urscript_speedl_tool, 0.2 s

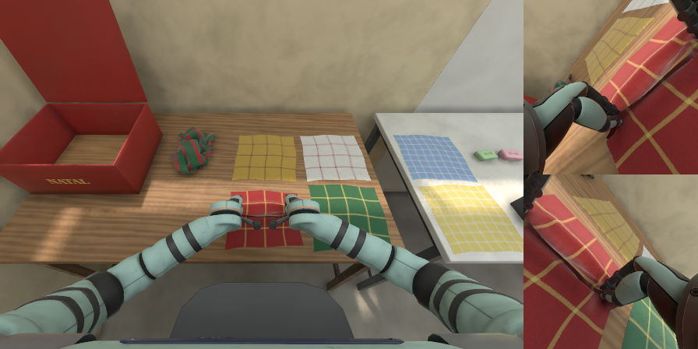R 92 656 327, 0 100 0, -1 0 100, 0, tips 12 31 104, 18 39 104, 3 37 103. L -78 658 324, 0 100 0, 1 0 -100, 0, tips 13 -29 105, 18 -40 105, 4 -37 105. Base. Head 0 51. Camera 1475, 0 80 60, 100 0 0

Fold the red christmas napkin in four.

speedl(in_tool([-0.002, 0.000, -0.029, 0.00, 0.00, 0.00]), a=5) # right
rq_move(255) # right
set_thumb([0.000, 0.000, 0.000]) # right
set_index([0.000, 0.000, 0.000]) # right
set_middle([-0.001, -0.003, 0.005]) # right
speedl(in_tool([0.000, 0.002, -0.031, 0.00, 0.00, 0.00]), a=5) # left
rq_move(255) # left
set_thumb([0.000, 0.000, 0.000]) # left
set_index([0.000, 0.000, 0.000]) # left
set_middle([0.000, 0.000, 0.000]) # left
set_base([0.000, 0.000, 0.00])
set_head([0.00, 0.00])
